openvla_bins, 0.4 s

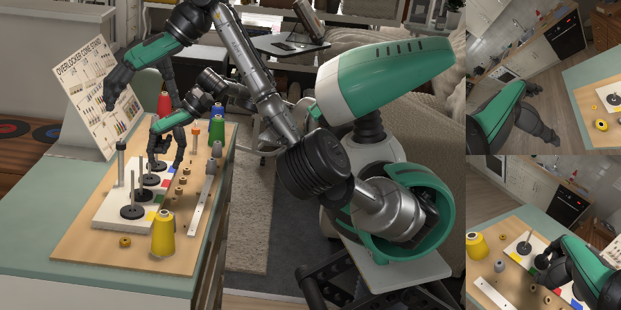R -163 20 1407, -7 97 21, -99 -4 -12, 20, tips 15 22 124, 15 72 125, 6 44 74, -10 40 66, -22 39 60. L -160 -97 1057, -8 90 43, 99 0 17, 96, tips 15 12 123, 21 -106 124, 4 -106 125, -13 -107 122, -28 -104 102. Base. Camera 1627, 8 -90 -43

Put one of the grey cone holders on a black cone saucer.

140 180 88 143 101 114 54 128 128 128 128 128 128 128 128 128 128 128 128 128 128 128 128 128 128 128 128 128 255 128 128 128 128 128 128 128 128 128 128 128 128 128 128 128 128 128 128
